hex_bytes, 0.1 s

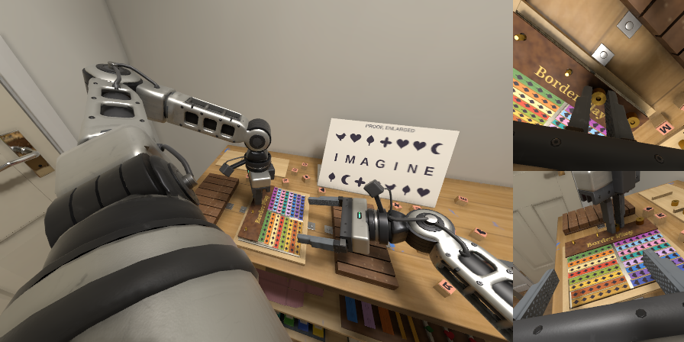R 127 347 258, -85 34 39, 42 0 91, 110. L 2 387 364, 0 100 0, -18 0 98, 18. Base. Head 57 38. Camera 432, 0 62 79, 100 0 0

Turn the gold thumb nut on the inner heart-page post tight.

800800800800800800000800800800800800800B30800800800800800
